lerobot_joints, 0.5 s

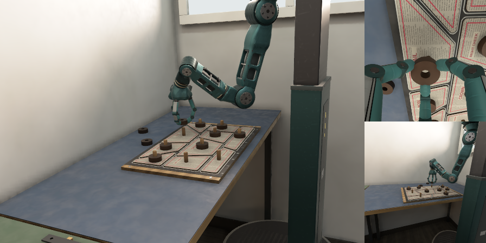R joints -44 9 121 -40 -109 -131, 369 184 905, 1 0 -100, -90 44 -1, 39, tips 0 -28 151, 24 14 152, -24 14 151. Torso joints 689. Base. Camera -350 1371 1287, 50 -82 -27, -86 -50 -6
{"j1.pos": -43.7, "j2.pos": 9.3, "j3.pos": 121.3, "j4.pos": -40.0, "j5.pos": -109.0, "j6.pos": -130.9, "grip.pos": 26, "thumb_x.pos": 0.0, "thumb_y.pos": -27.9, "thumb_z.pos": 151.4, "index_x.pos": 23.8, "index_y.pos": 13.7, "index_z.pos": 151.6, "middle_x.pos": -24.2, "middle_y.pos": 13.9, "middle_z.pos": 151.4, "t1.pos": 688.7, "forward.pos": 0.0, "left.pos": 0.0, "turn_left.pos": 0.0}

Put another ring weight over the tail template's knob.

{"j1.pos": -45.2, "j2.pos": 7.9, "j3.pos": 121.5, "j4.pos": -40.0, "j5.pos": -108.5, "j6.pos": -129.8, "grip.pos": 16, "thumb_x.pos": 0.0, "thumb_y.pos": -2.2, "thumb_z.pos": 139.1, "index_x.pos": -8.9, "index_y.pos": -5.1, "index_z.pos": 131.1, "middle_x.pos": 8.9, "middle_y.pos": -2.1, "middle_z.pos": 131.4, "t1.pos": 688.8, "forward.pos": 0.0, "left.pos": 0.0, "turn_left.pos": 0.0}
